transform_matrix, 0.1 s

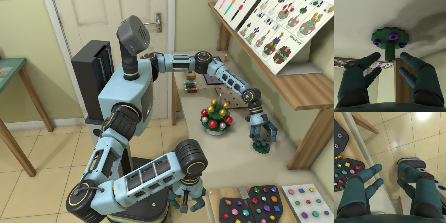R 337 -421 937, 0 0 -100, -100 1 0, 32, tips 19 -24 131, 19 24 131, -19 23 131, -19 -24 131. L 668 -20 832, 39 -61 -69, 84 54 0, 40, tips 19 28 131, 19 -28 131, -19 -28 131, -19 28 131. Base. Camera 340 -765 1601, -13 74 -65, 99 17 0
right matrix: -0.015 -1.000 -0.003 0.337 -1.000 0.015 -0.003 -0.421 0.003 0.003 -1.000 0.937; gripper: 0.032; thumb: 0.019 -0.024 0.131; index: 0.019 0.024 0.131; middle: -0.019 0.023 0.131; ring: -0.019 -0.024 0.131
left matrix: -0.379 0.840 0.388 0.668 0.580 0.543 -0.607 -0.020 -0.721 -0.005 -0.693 0.832; gripper: 0.040; thumb: 0.019 0.028 0.131; index: 0.019 -0.028 0.131; middle: -0.019 -0.028 0.131; ring: -0.019 0.028 0.131
base: 0.000 0.000 0.000

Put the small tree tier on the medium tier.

right gripper: 0.031; thumb: 0.018 -0.023 0.131; ring: -0.019 -0.023 0.131
left matrix: -0.380 0.840 0.389 0.668 0.580 0.543 -0.607 -0.020 -0.721 -0.005 -0.693 0.832; gripper: 0.037; thumb: 0.019 0.022 0.131; index: 0.019 -0.022 0.131; middle: -0.019 -0.022 0.131; ring: -0.019 0.022 0.131
